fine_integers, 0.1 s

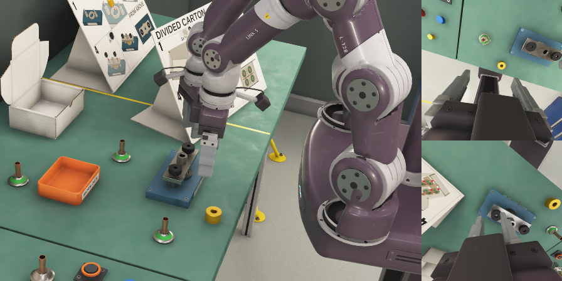R 400 -189 111, -1 -1 -100, -55 83 0, 39. L 341 43 190, 0 1 -100, 0 -100 -1, 94. Base. Camera 276 1213 948, 5 -85 -52, -98 -13 12
40049,-18927,11113,9040,-29964,35,3857,34101,4258,19044,-31348,14,21,9400,0,0,0

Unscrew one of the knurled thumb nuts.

40787,-17710,9521,4650,-31002,70,3857,34120,4264,19025,-31352,12,32,9400,4,-1,0
